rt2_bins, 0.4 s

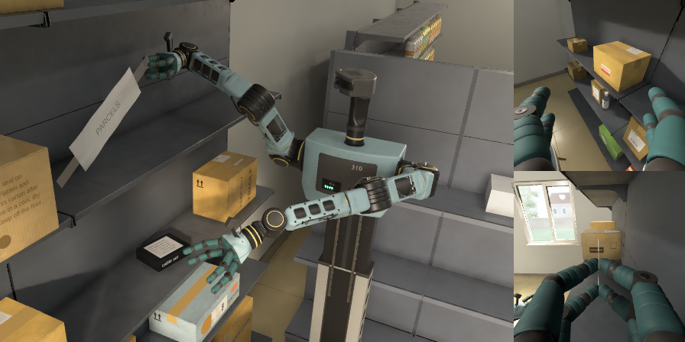R 416 -554 1723, 100 5 -3, 5 -100 -1, 0, tips 19 -5 130, 19 5 130, -19 4 130, -19 -6 130. L 724 -190 1339, 79 -51 -34, -54 -84 0, 112, tips 19 66 131, 19 -66 131, -19 -66 131, -19 66 131. Camera 1568 324 2069, -83 -37 -42, -43 90 5

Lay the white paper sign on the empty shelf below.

0 127 132 109 158 129 113 255 128 128 128 128 128 128 128 128 128 128 128 128 127 128 128 128 128 128 0 128 128 128 128 128 128 128 128 128 128 128 128
